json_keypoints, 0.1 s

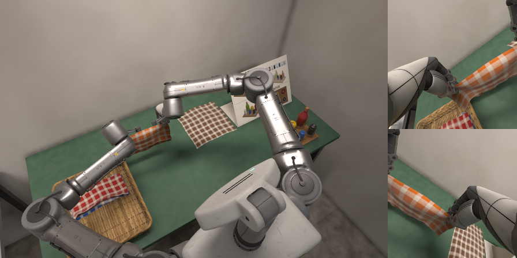R 716 -56 242, 4 0 -100, 100 -3 4, 0, tips 17 42 135, 25 55 136, 6 55 135, -11 51 131. L 723 150 242, 4 0 -100, -100 2 -4, 0, tips 17 -43 135, 26 -57 136, 6 -57 136, -11 -51 132. Base. Camera -41 192 1165, 55 -30 -78, -50 -87 -1
{"right": {"points": [711.3, -55.5, 361.6, 706.5, -55.3, 241.3, 726.5, -55.8, 242.2], "thumb": [17.0, 41.5, 134.5], "index": [24.8, 54.6, 135.7], "middle": [5.8, 54.8, 135.0], "ring": [-11.5, 51.0, 131.2]}, "left": {"points": [717.4, 150.1, 361.5, 712.6, 150.3, 241.2, 732.6, 149.8, 242.0], "thumb": [17.2, -43.2, 135.3], "index": [25.6, -57.5, 136.0], "middle": [5.7, -56.5, 136.2], "ring": [-11.3, -51.2, 131.6]}, "base": [0.0, 0.0, 0.000]}

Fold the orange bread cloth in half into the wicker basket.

{"right": {"points": [694.5, -20.1, 362.6, 689.8, -20.5, 242.3, 709.8, -20.9, 243.2], "thumb": [19.4, 59.7, 127.9], "index": [22.3, 43.8, 131.3], "middle": [5.7, 49.6, 132.3]}, "left": {"points": [700.3, 184.3, 363.3, 695.0, 184.4, 243.0, 715.0, 184.0, 243.8], "thumb": [19.2, -64.1, 127.4], "index": [22.8, -45.5, 131.1], "middle": [5.6, -48.6, 132.2]}, "base": [-0.1, 0.2, 0.000]}
